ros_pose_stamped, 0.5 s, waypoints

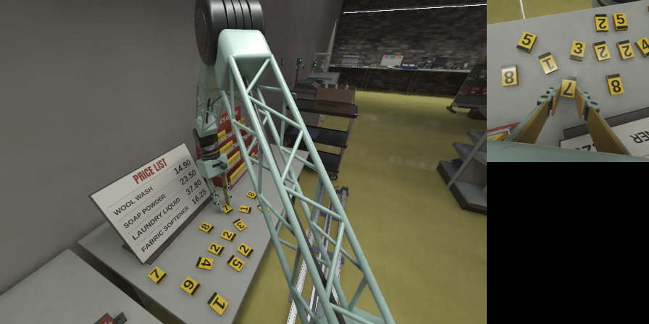R 719 -2 33, -29 -10 -95, -33 94 0, 37. Base. Head -23 32. Camera 63 175 689, 78 -33 -53, -39 -92 0
pose: {position: {x: 0.7191, y: -0.0019, z: 0.0329}, orientation: {x: 0.164, y: -0.974, z: 0.025, w: 0.156}}
gripper: {position: 0.0375}
base: {forward: 0.0000, left: 0.0000, turn_left: 0.000}
head: {pan: -0.403, tilt: 0.557}

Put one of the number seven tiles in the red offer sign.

pose: {position: {x: 0.7764, y: -0.1281, z: 0.1094}, orientation: {x: 0.212, y: -0.974, z: -0.048, w: -0.069}}
gripper: {position: 0.0356}
